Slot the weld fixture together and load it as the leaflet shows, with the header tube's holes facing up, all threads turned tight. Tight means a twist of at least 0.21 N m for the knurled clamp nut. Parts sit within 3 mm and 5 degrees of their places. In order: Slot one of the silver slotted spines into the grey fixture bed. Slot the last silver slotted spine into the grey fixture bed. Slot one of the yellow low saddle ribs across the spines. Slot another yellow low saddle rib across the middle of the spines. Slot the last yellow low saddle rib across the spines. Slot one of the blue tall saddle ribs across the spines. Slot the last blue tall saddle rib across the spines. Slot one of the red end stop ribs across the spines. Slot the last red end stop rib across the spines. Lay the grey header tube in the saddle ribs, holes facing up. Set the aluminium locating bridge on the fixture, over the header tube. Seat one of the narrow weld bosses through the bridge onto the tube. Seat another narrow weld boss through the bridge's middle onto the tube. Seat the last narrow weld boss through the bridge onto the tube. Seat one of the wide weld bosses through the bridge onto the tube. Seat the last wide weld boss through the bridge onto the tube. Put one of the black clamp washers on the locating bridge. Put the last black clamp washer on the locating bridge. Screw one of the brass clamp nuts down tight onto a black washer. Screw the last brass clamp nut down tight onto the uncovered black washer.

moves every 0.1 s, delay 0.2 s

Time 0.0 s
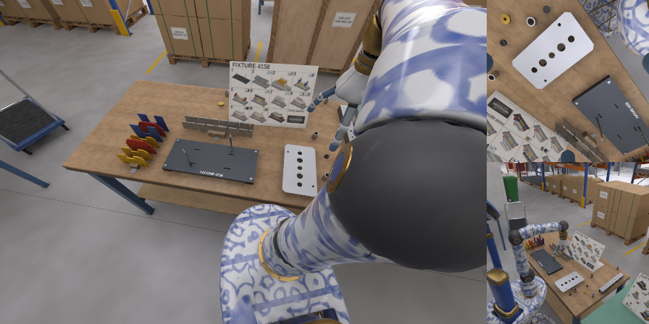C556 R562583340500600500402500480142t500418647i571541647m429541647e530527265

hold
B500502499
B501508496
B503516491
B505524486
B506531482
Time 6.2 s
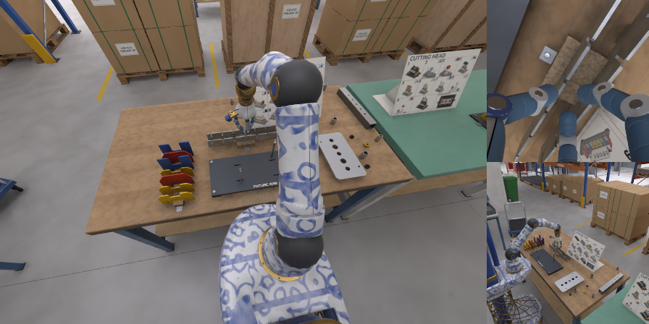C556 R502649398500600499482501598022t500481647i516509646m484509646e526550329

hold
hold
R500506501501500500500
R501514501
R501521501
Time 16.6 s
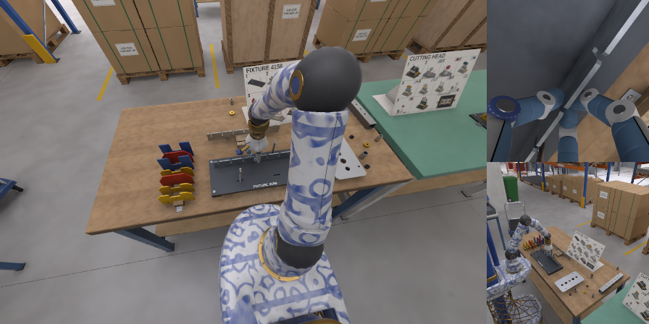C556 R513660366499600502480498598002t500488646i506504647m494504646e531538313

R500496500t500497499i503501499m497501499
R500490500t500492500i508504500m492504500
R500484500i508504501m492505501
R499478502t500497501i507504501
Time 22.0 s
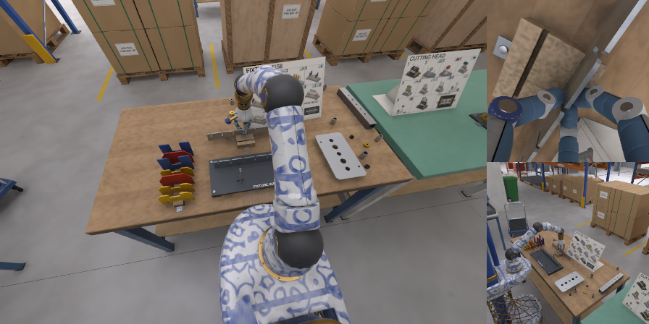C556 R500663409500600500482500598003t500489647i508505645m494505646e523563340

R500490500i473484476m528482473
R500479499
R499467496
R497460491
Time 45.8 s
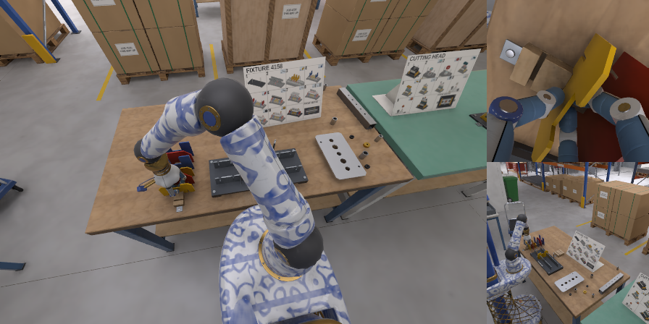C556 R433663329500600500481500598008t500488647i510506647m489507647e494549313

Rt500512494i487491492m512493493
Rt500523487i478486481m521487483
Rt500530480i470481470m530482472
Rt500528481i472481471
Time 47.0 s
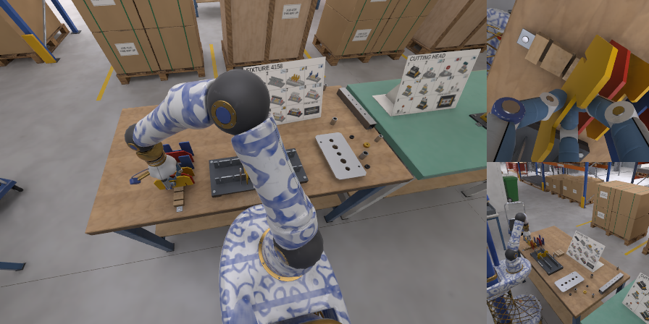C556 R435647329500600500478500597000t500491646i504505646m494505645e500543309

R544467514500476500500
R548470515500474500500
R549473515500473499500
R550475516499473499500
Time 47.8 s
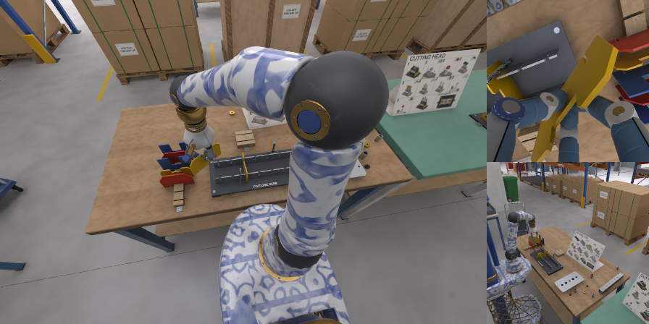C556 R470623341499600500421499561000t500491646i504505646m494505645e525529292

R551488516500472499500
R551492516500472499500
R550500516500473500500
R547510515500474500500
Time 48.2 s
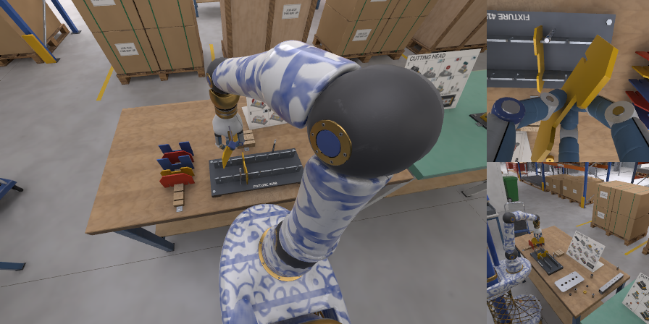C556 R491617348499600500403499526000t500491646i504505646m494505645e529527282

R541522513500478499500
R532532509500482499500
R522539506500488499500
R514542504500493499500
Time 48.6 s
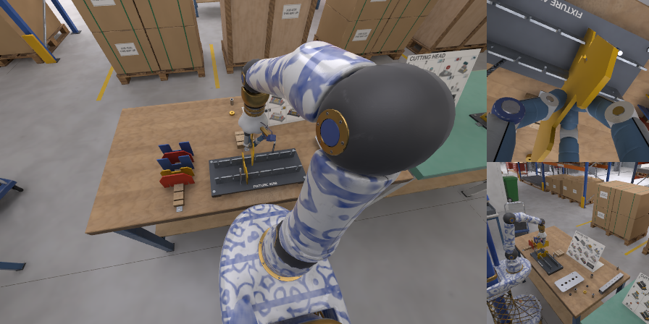C556 R509623354499600500400499491000t500491646i504505646m494505645e531527282

R507539502501496499500
R503531500
R500519499
hold
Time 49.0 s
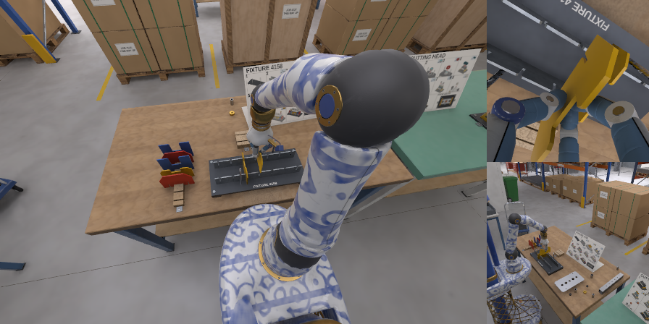C556 R514640356500600500402500481000t500491646i504505646m494505645e534529292

R500501500
hold
hold
R500500500
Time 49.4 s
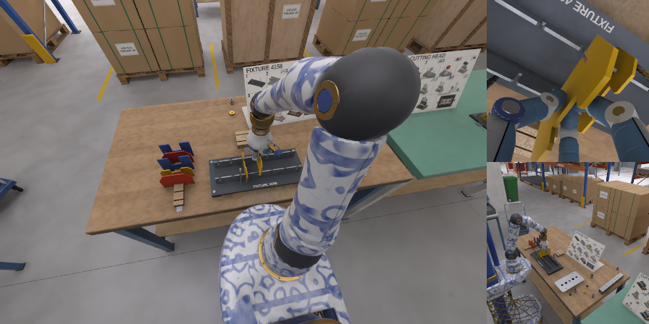C556 R515643355500600500402500481000t500491646i504505646m494505645e534530295

R500503499500499499500
R501504499
R500504499500499499500
R500504500
R500505500
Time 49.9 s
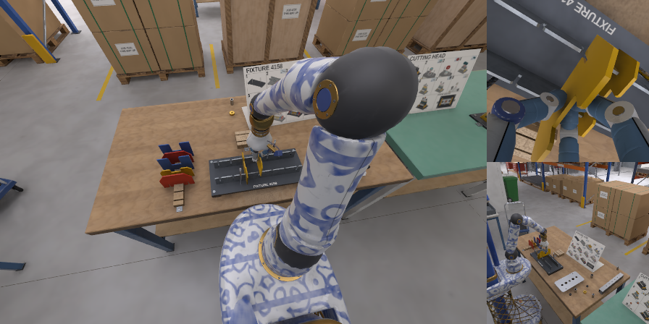C556 R515645355501600500402501480000t500491646i504505646m494505645e534530296

R500505500
R500505499
R500504500
R500505500
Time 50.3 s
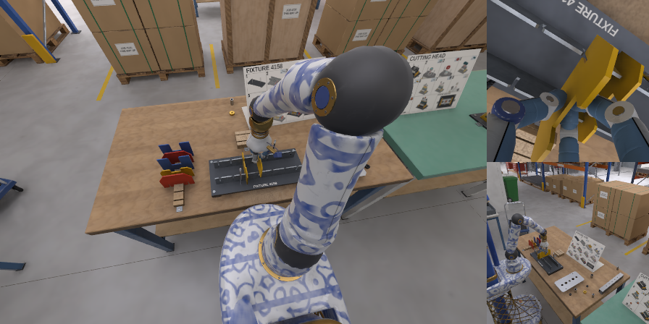C556 R515647355501600500402501480000t500491646i504505646m494505645e534531297

R500505500
R501505500e504502506
R501505500
R500505500
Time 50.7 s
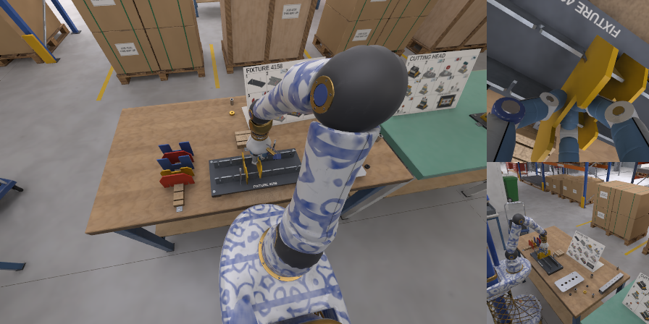C556 R515649355501600500402501480000t500491646i504505646m494505645e534531299

R499504500
R500504499
R501505499
R500505500
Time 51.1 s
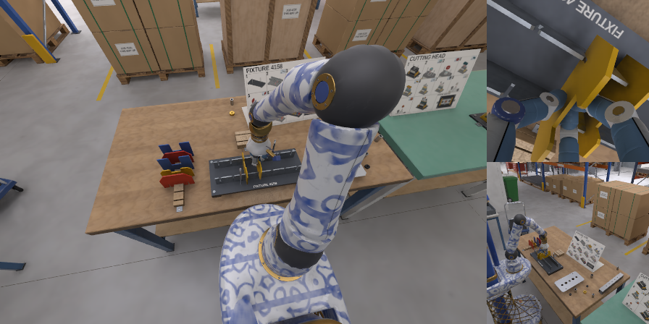C556 R515652355501600500402501480000t500491646i504505646m494505645e536532302

R500505500
R500505500
R500505500
R500505500
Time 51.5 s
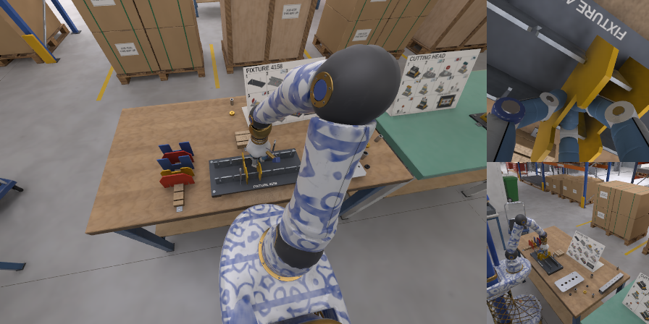C556 R515654355501600500402501480000t500491646i504505646m494505645e536533303

R500505500
R500505500
R500505500
R500505500
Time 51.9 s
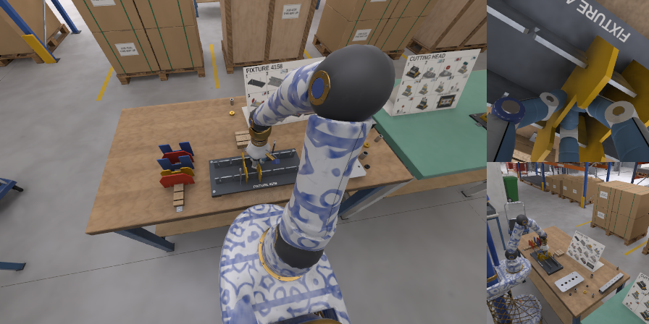C556 R515657355501600500402501480000t500491646i504505646m494505645e536534305

R500504500
R500503500i471481472
hold
R500499500
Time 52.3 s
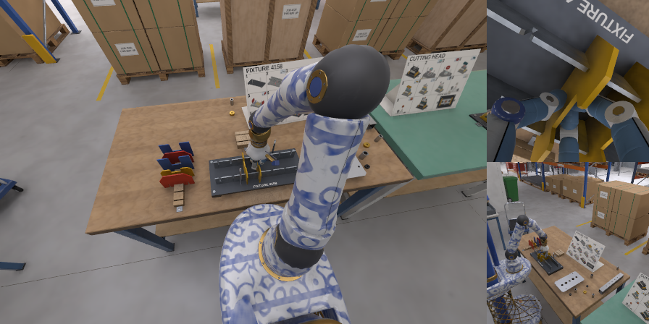C556 R515659355501600500402501480000t500491646i504505646m494505645e536534307

hold
hold
hold
hold
hold
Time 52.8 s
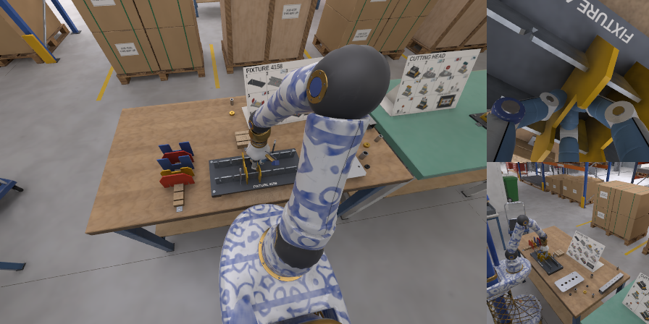C556 R515659355501600500402501480000t500491646i504505646m494505645e536534307

Rt500514492i484489488m515490489
Rt500499500i499500500m501500500
R500499500i501500500m499500500
R500498500t500499500i501500500m499500500
R500497500t500499499i501500499m499500499
R500495500t500498499i502501499m498501499
R500488500t500493499i509504499m494503500
R500480500t500493500i511504500m493503501
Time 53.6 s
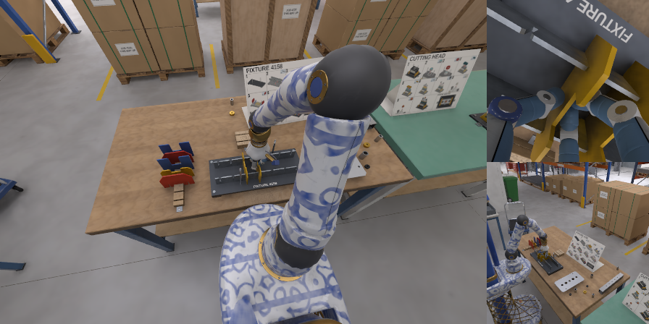C556 R515658355501600500402501480005t500488647i507506647m492506646e536534306

R500471500t500496500i508503500
R498467499500499500500t500499501i503501501
R492468499499496500500m498500501
R483471499499491500500
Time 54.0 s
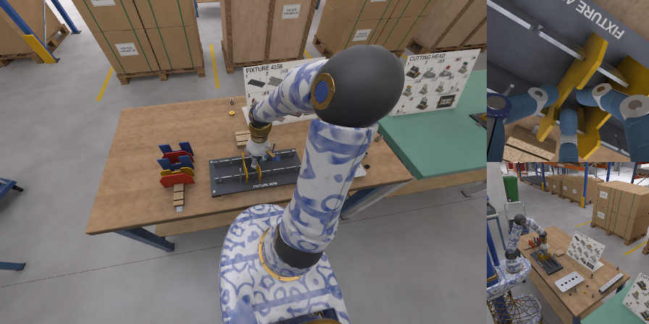C556 R515650355501600501402501480020t500481646i516510646m486509646e535532300

R469476498499484500500i500499500
R458480496499478500500
R450486495499474500500
R448491495500472501500
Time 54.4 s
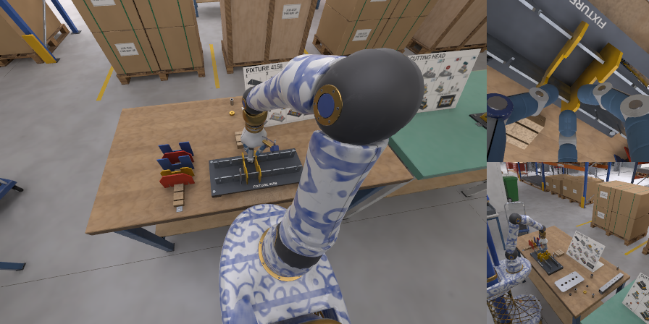C556 R507638355501600500405501468022t500481647i516510647m484509647e533529293

R446494495500472501500
R446496495499472501500
R446499495499472501500
R446500495500472501500
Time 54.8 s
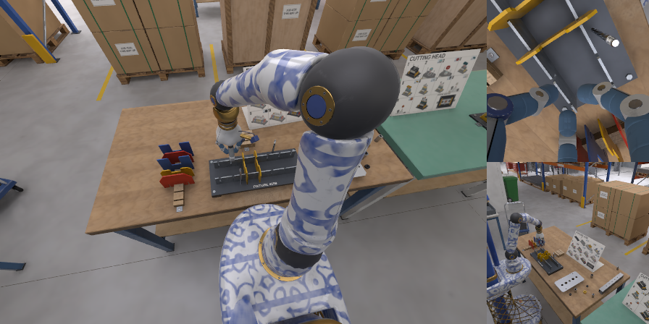C556 R486633352501600501425501434022t500481647i517509647m484509647e529530297

R445501495500472501500
R446502495500471501500
R446504495500471501500
R446505495500472501500
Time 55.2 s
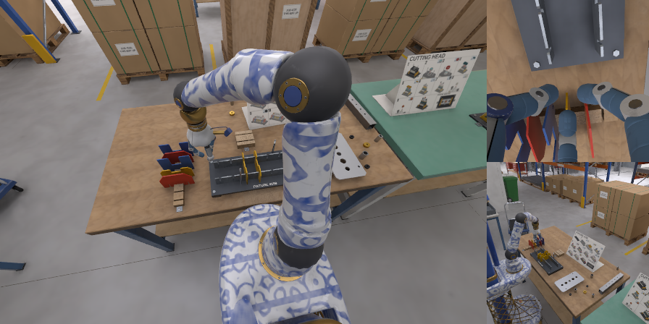C556 R463633350501600500458500409022t500481647i517509647m484509647e523536308

R449507495500474501500
R454510496500476501500
R464513496500481501500
R474515498501486501500
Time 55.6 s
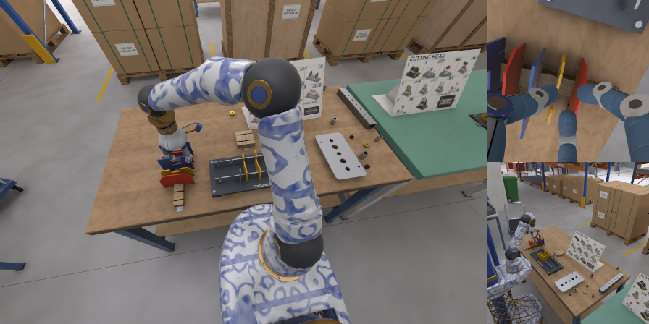C556 R441635347501600500497500400022t500481647i517509647m484509647e511545319

R486516499501493501500
R495516500
R500510500500500501500
R501504500
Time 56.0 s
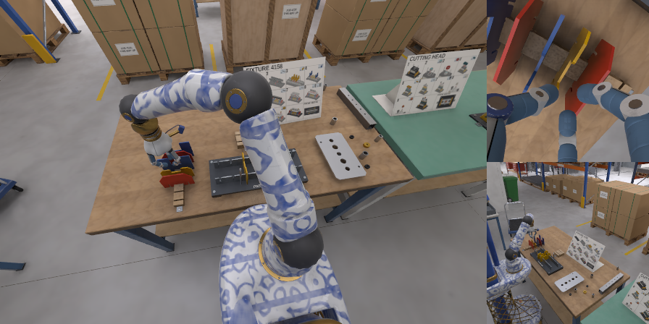C556 R429641346501600500518500402022t500481647i517509647m484509647e502552324

hold
hold
R500507500
R500515500
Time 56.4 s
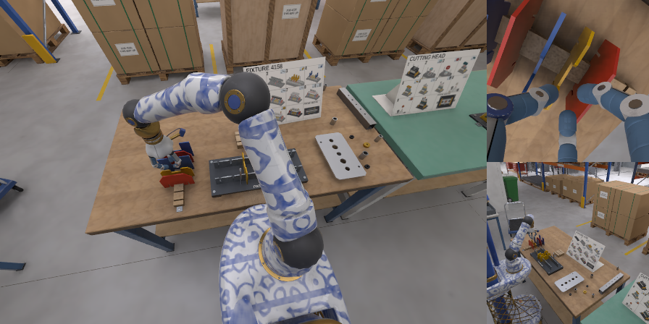C556 R429644346500600500518500402022t500481647i517509647m484509647e502553324

R500523500
R500528500
R500530499
R500528499
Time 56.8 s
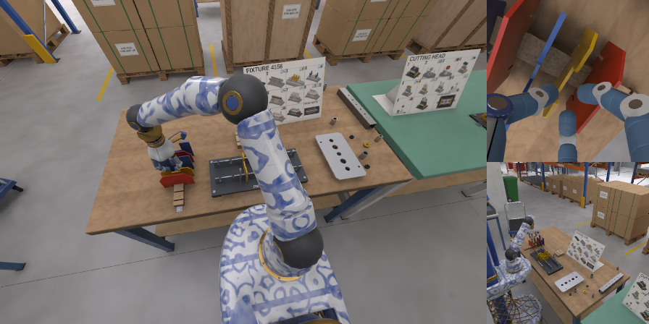C556 R429650346500600500518500402022t500481647i517509647m484509647e501555326

R501523500
R501516500
R500508500
R500502500
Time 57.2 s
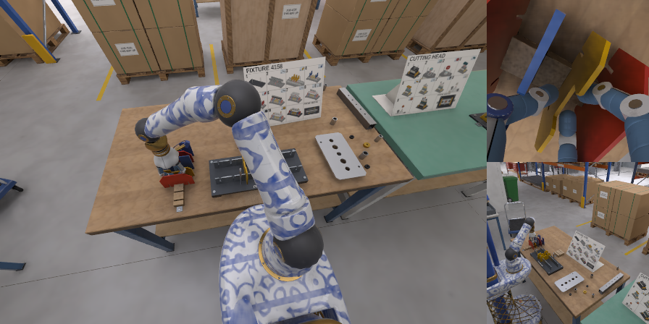C556 R429661346501600500518500402022t500481647i517509647m484509647e498560328

hold
hold
Rt500505500i495497500m505497500
hold
Rt500506500i495497500m505497500
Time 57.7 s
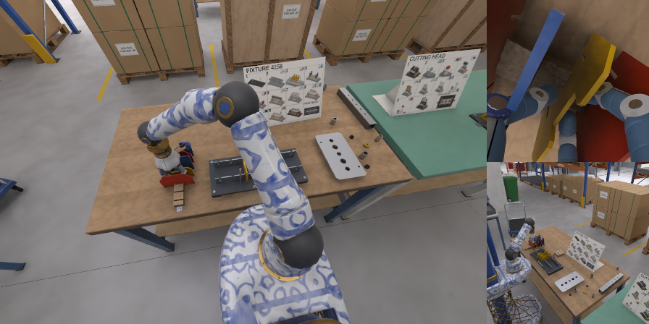C556 R429663346500600500518500402022t500481647i517509647m484509647e498560329

Rt500506500i495497500m506497500
Rt500505500i495497500m505497500
Rt500500499i495497499m506497499
Rt500503499i498498499m503498499
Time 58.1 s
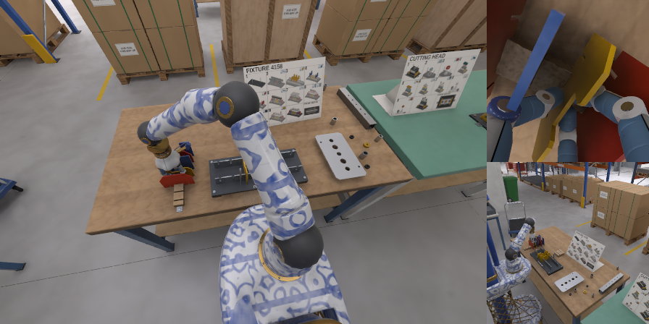C556 R429663346500600500518500402009t500488647i511506647m489506647e498560329

Rt500513493i487492491m514491490
Rt500524487i477486482m523485481
Rt500529481i470481473m530481472
R500495500i472482474m528481473
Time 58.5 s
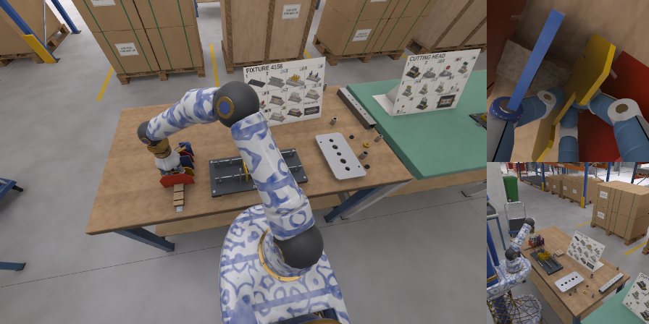C556 R429663346500600500518500402003t500489647i507505646m494505647e498560329

R500486499
R501474499i473481475m527481474
R501463500i471482473
R504457501500502500500m529482472
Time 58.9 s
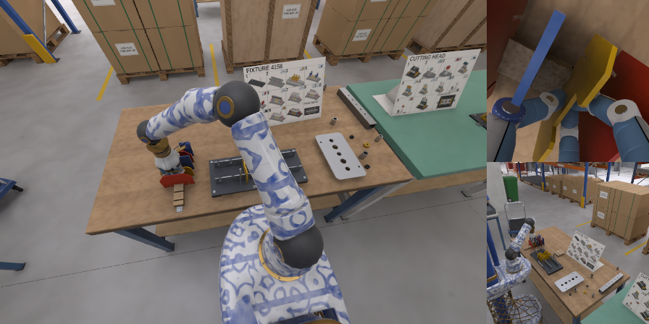C556 R429661346500600500518500402000t500491646i506505645m495504646e498559328

R511456501500505500500
R521458502500509500500t500526482
R532462503500514500500
R540467505499518500500
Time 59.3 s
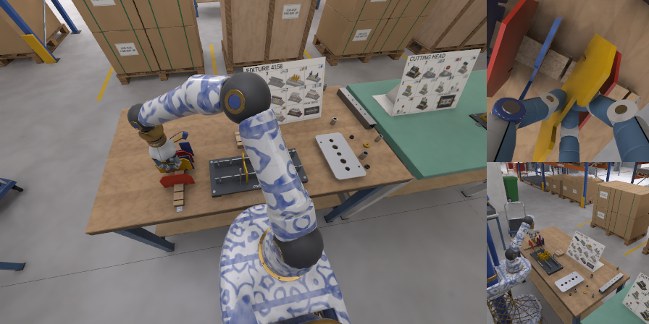C556 R431645346500600500515500401000t500491646i505505645m495505646e504552324

R546472505499521500500
R550478506500522499500
R552482506500523499500
R553486506499524499500
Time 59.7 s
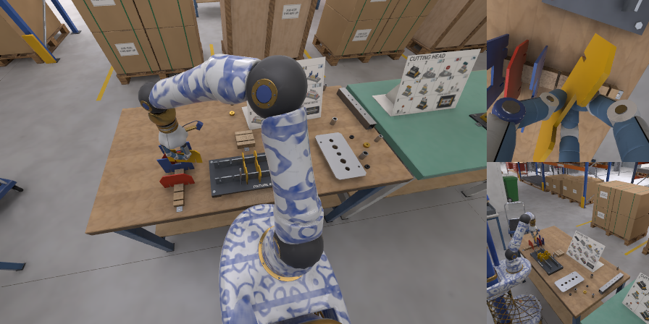C556 R447631348499600500491500400000t500491646i505505645m495505645e516541315

R554488506499525500500
R555490506500525500500
R555492506500525499500
R555494506499525499500
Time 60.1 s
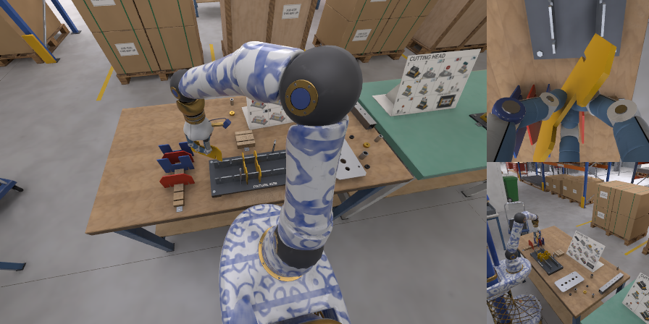C556 R468625350499600500458500409000t500491646i505505645m495505645e526532302

R554496506499525499500
R555498506499525499500
R555500506500524499500
R554503506500524500500
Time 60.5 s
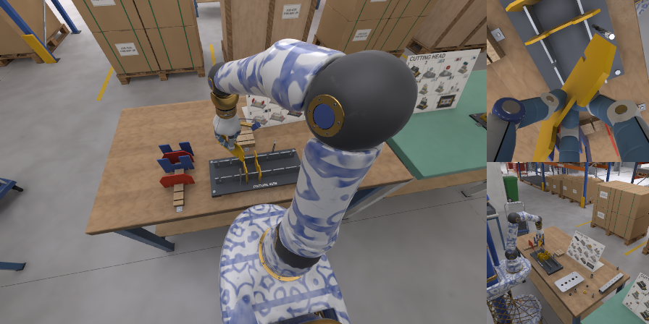C556 R491623353499600500429500429000t500491646i505505645m495505645e531528290

R553508505500524500500
R549515505500523499500
R542522505500519499500
R532527503500514499500
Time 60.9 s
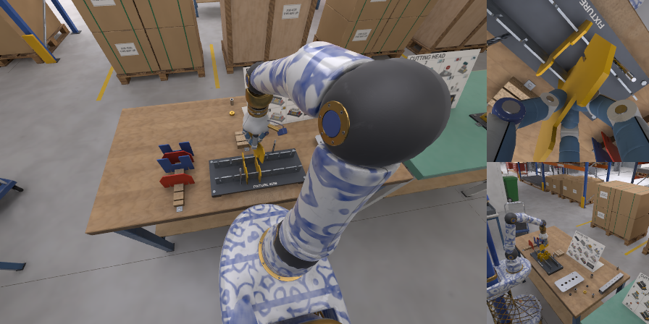C556 R513625356498600500409499458000t500491646i505505645m495505645e533528285

R521531502500509499500
R511530501500505499500
R504526500
R501516500
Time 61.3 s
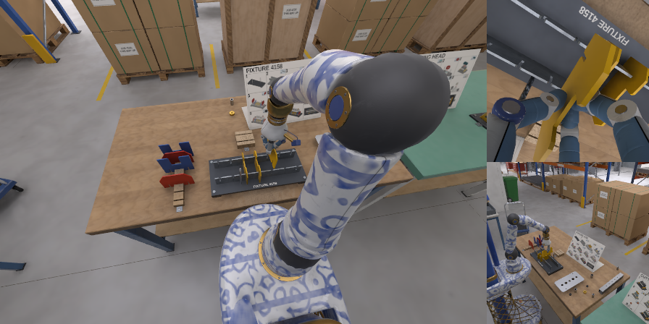C556 R527636358499600500402499479000t500491646i505505645m495505645e536529290

R499507500
hold
hold
hold
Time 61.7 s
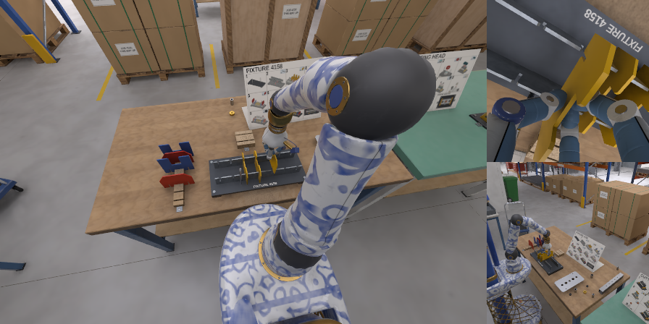C556 R528644358499600500402499481000t500491646i505505645m495505645e538530295

R500500500500501499500
R500502499500503498500
R500503499499503498500
R501504500
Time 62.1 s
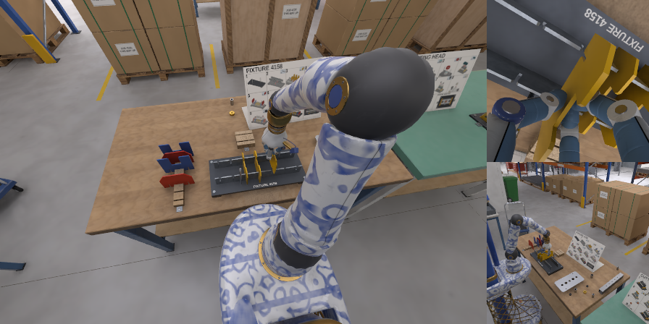C556 R528644358501600500402501482000t500491646i505505645m495505645e538530295

R501504500
R500504500
R499504500
R499505500
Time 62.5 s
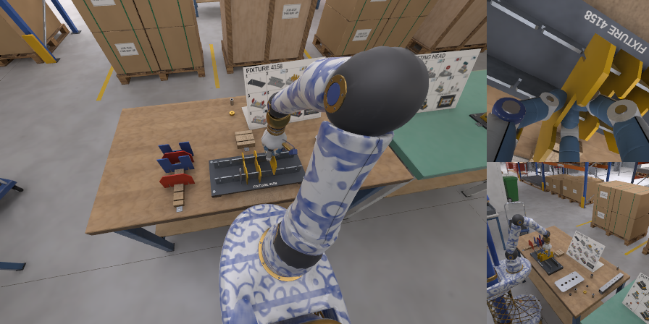C556 R528646358502600499401502484000t500491646i505505645m495505645e538531297

R500505500
R500505499
R500505499
R500505500
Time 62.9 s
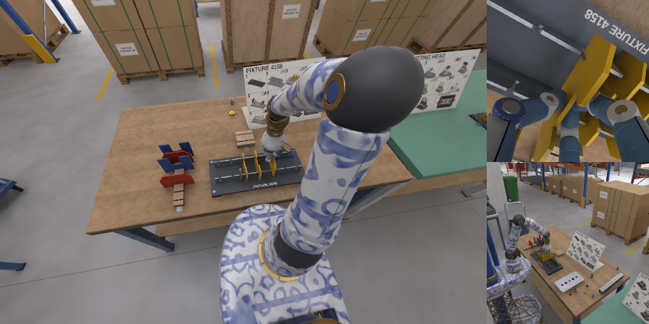C556 R528648358502600499401502484000t500491646i505505645m495505645e538531299

R500505500e505502505
R500505500
R501505500
R500505500
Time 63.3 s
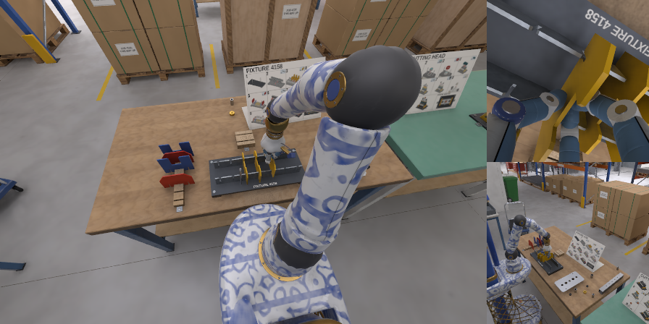C556 R528651358502600499401502484000t500491646i505505645m495505645e539532301

R500504500
R500504500
R500505500
R500505500
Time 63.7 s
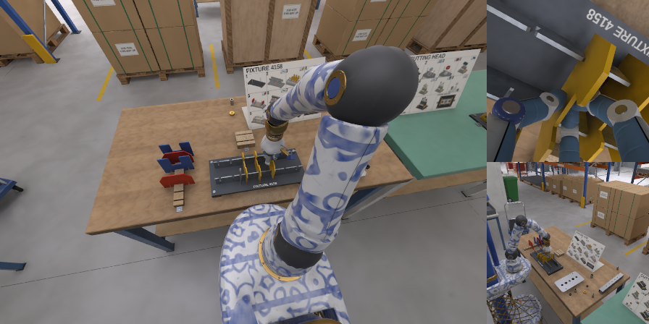C556 R528653358502600499401502484000t500491646i505505645m495505645e540533303

R500505500
R500505499
R500505499
R500505500
